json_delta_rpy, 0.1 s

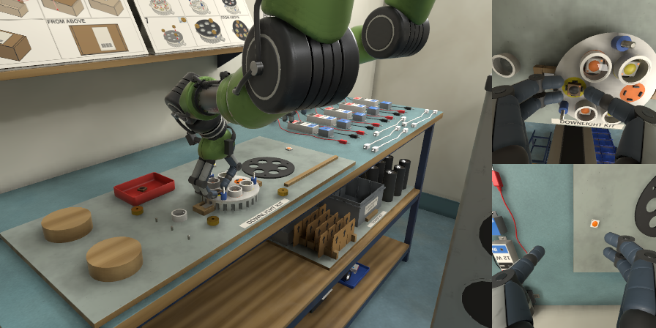R 514 -416 118, 0 0 -100, -9 100 0, 84, tips 0 -51 145, 12 50 147, -12 50 147. L 422 34 39, 0 3 -100, 0 -100 -3, 25, tips 0 21 128, 12 -21 130, -12 -21 131. Base. Camera -129 582 425, 60 -70 -38, -76 -65 0

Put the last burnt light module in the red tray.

{"left": {"grip": 0.21}}
